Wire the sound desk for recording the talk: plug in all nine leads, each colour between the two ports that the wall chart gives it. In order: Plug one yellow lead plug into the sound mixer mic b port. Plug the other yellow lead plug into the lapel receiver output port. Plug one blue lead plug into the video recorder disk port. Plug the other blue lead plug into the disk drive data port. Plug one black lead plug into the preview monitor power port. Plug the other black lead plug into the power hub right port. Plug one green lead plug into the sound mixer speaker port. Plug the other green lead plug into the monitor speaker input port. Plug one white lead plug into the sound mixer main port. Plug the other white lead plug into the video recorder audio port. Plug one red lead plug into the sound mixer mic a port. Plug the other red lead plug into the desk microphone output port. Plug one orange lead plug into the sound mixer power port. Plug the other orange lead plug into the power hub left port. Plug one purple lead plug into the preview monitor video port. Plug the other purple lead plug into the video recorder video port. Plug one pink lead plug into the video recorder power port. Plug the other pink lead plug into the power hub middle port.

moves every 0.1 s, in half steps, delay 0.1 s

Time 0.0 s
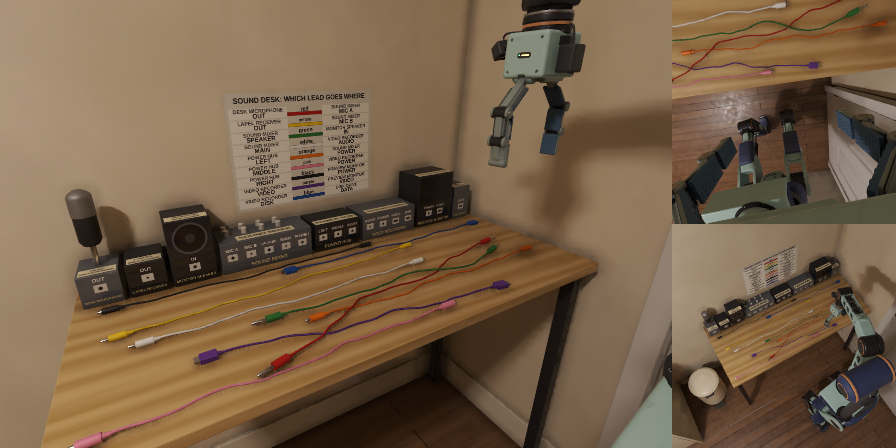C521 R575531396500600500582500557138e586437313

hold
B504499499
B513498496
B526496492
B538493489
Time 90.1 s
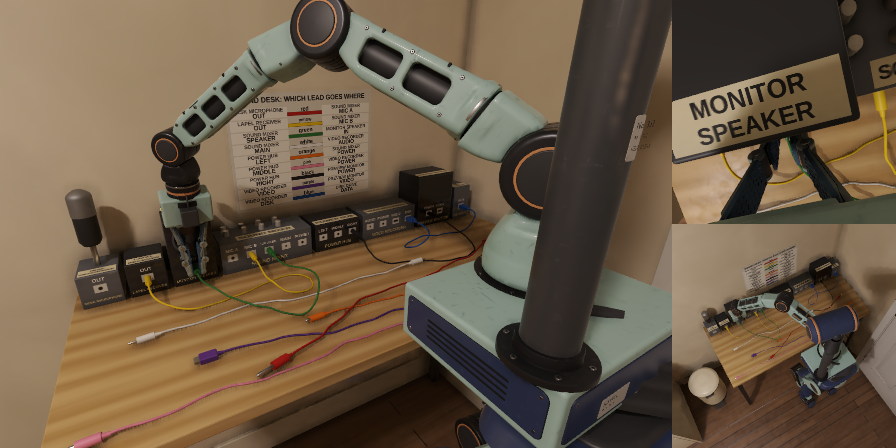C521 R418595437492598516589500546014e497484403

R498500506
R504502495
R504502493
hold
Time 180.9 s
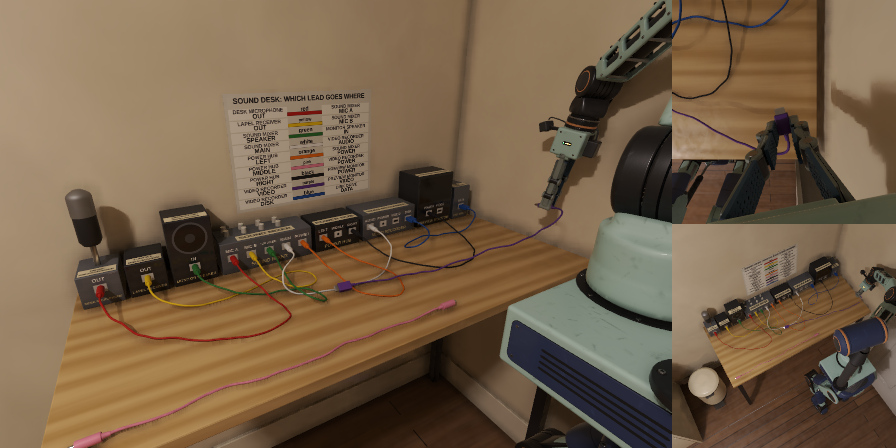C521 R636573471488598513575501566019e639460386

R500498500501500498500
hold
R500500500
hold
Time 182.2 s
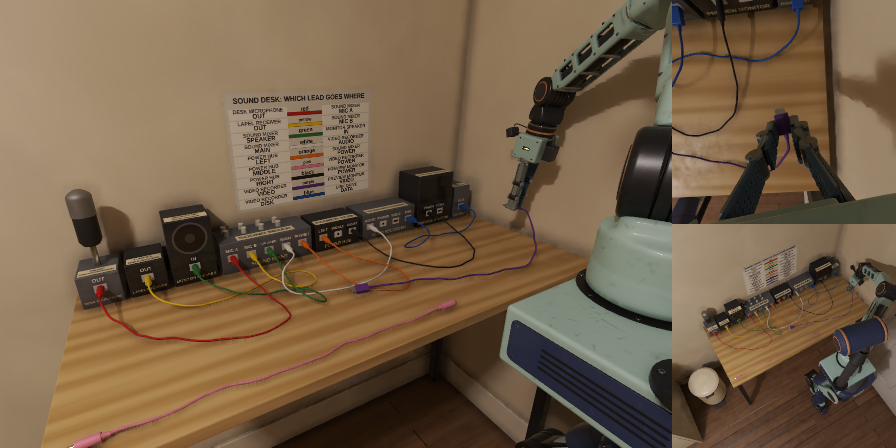C521 R616579489490599513581500559019e629468405

R428524563502510501500e457536556
R428524563502510501500e454538555
R428524563502510501500e452542552
R432524563503510499500
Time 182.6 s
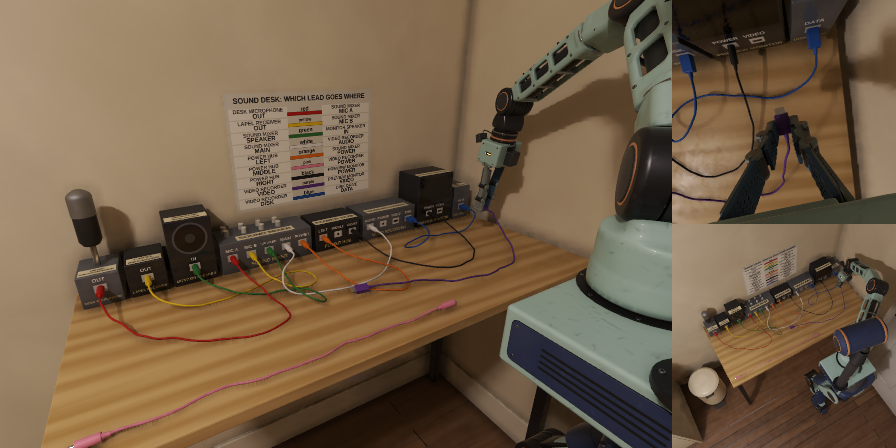C521 R601585503491599514585500552019e619478417

R442528557503510499500
R455532549502508501500
R469530540502504501500
R482524532
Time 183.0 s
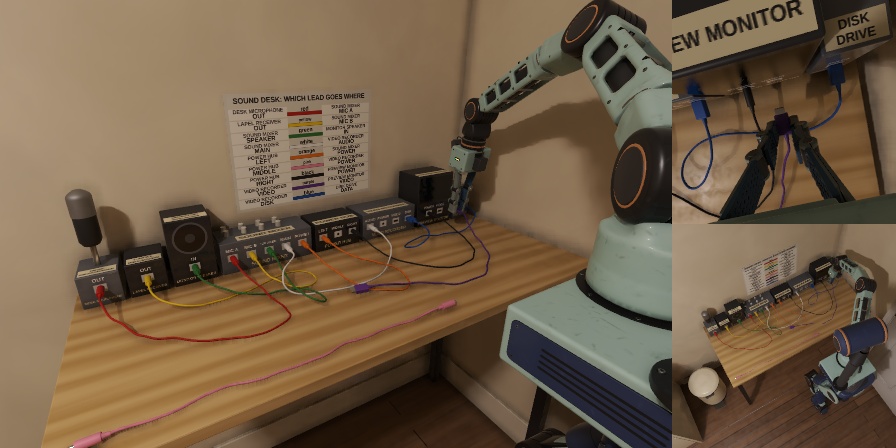C521 R589591515492599515588500547019e610488426

R489514522502502501500
R494506513
hold
R499500502
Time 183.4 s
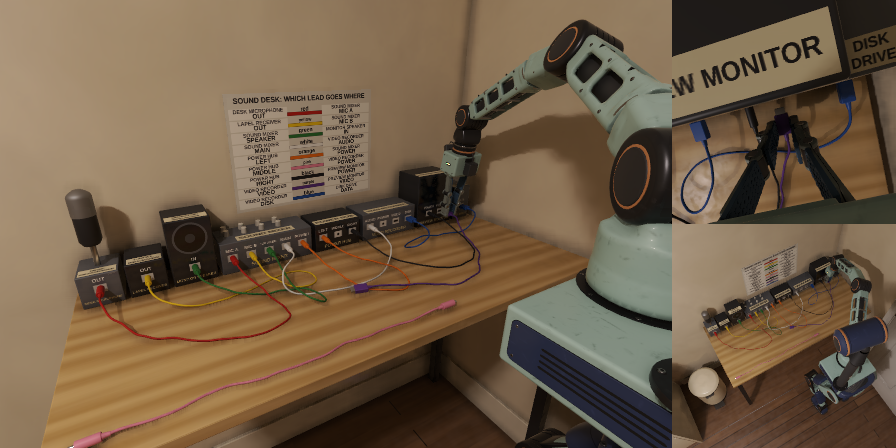C521 R586594519492598515589500546019e608492428

hold
hold
hold
R500502508500498500500
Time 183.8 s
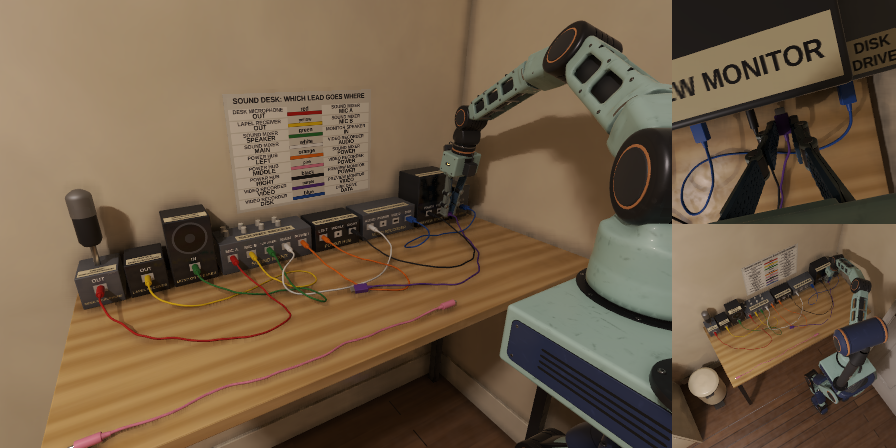C521 R586594519492598516589500546019e608492428

R499504516500496500500
R497504516
R493502515
R491498514
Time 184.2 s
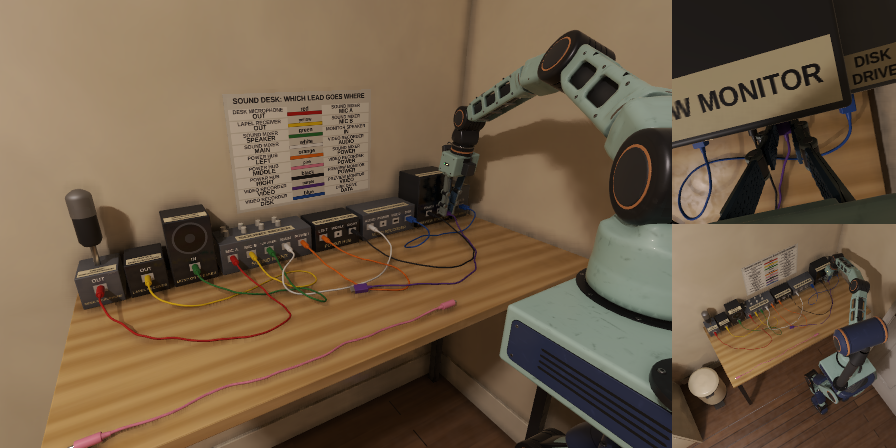C521 R586594522492599515588500548019e607496430

R490498518
R489498522
R488498524
R489498522
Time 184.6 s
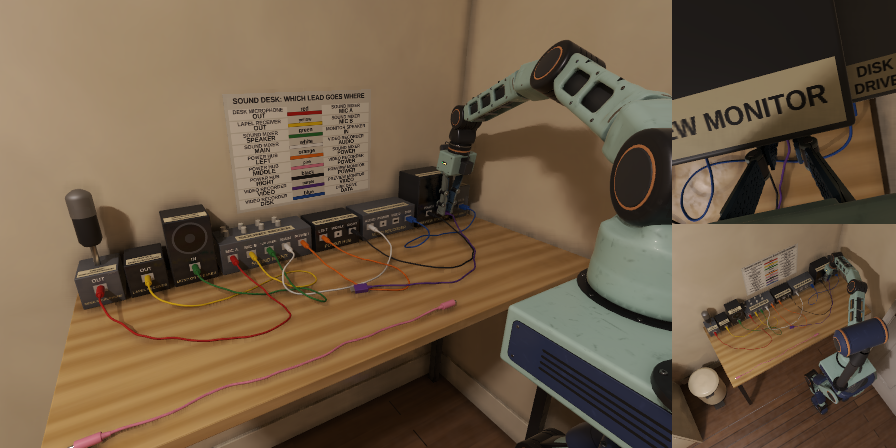C521 R585594524492599513588501548019e604500432

R493498515
R498500506
R504502495
R504502493
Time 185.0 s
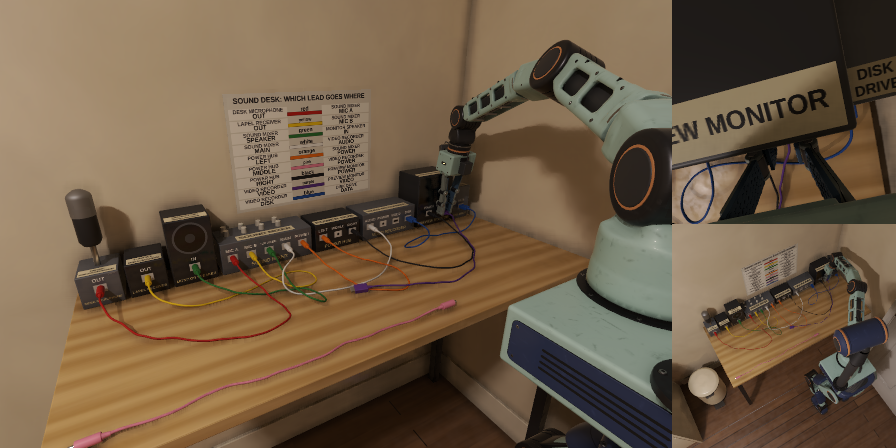C521 R585595524492598516588500548019e606498431

hold
hold
R501500496498500499510
R501496496
R504480493
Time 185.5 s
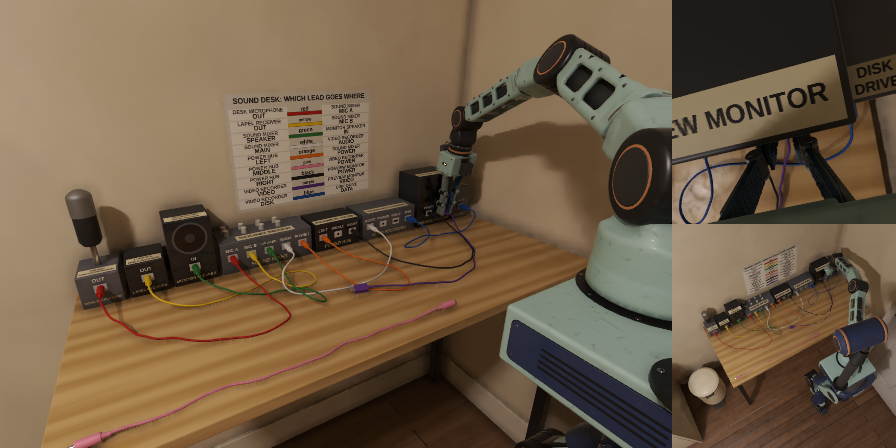C521 R585595523492598516588500547021e606497431

R504460487500498500505
R489452463500490500500
R465456443500482500500
R447474429498474499500e508440467
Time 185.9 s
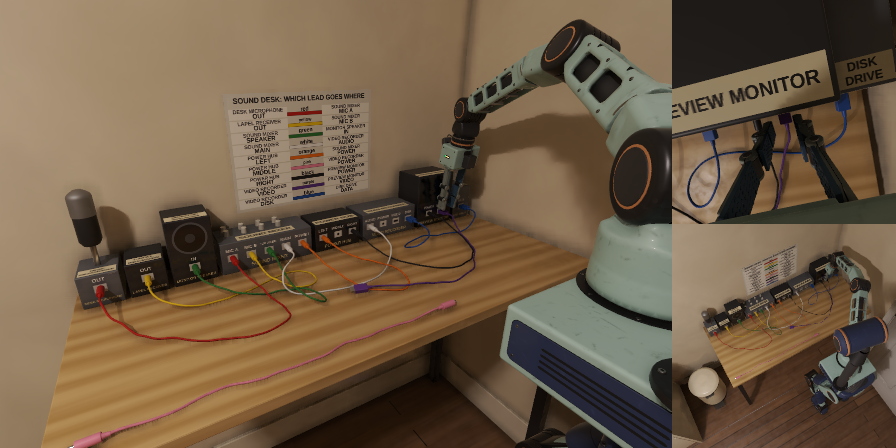C521 R584586518491598516586500552030e608485425

R434492423498468499500e505452470
R429500419498466499500
R429500419498468499500
R429500419497468501500
